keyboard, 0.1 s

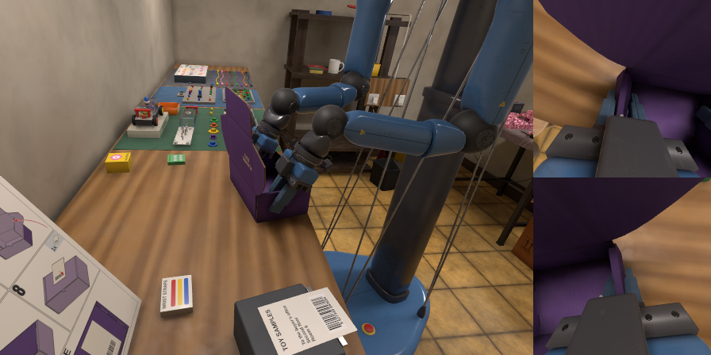R -31 417 791, -43 89 -17, -38 0 93, 13. L 44 399 602, -47 88 -11, -38 -9 92, 26. Base. Camera 441, 3 48 88, 100 -7 0

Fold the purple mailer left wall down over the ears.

R> x9 L> d2 f1 s2 k1 l1 x10
